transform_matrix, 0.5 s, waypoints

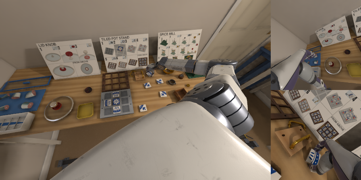R 523 -502 16, 0 0 -100, 100 -8 0, 48, tips 15 15 124, 24 78 125, 6 78 125, -10 40 64, -21 39 57. L 522 275 448, 0 0 -100, -100 0 0, 96, tips 15 12 123, 21 -106 124, 4 -106 125, -13 -107 122, -28 -104 102. Base. Head -35 57. Camera 107 -40 661, 44 -31 -84, -57 -82 0
right matrix: 0.084 0.996 0.004 0.523 0.996 -0.084 -0.002 -0.502 -0.002 0.004 -1.000 0.016; gripper: 0.048; thumb: 0.015 0.015 0.124; index: 0.024 0.078 0.125; middle: 0.006 0.078 0.125; ring: -0.010 0.040 0.064; little: -0.021 0.039 0.057
left matrix: 0.001 -1.000 0.000 0.522 -1.000 -0.001 0.000 0.275 0.000 0.000 -1.000 0.448; gripper: 0.096; thumb: 0.015 0.012 0.123; index: 0.021 -0.106 0.124; middle: 0.004 -0.106 0.125; ring: -0.013 -0.107 0.122; little: -0.028 -0.104 0.102
base: 0.000 0.000 0.000
head: -0.611 0.998

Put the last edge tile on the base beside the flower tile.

right matrix: 0.084 0.996 0.004 0.523 0.996 -0.084 -0.002 -0.501 -0.001 0.004 -1.000 0.037; gripper: 0.033; thumb: 0.016 0.027 0.123; index: 0.024 0.070 0.125; middle: 0.006 0.070 0.124; ring: -0.010 0.040 0.059; little: -0.021 0.040 0.054
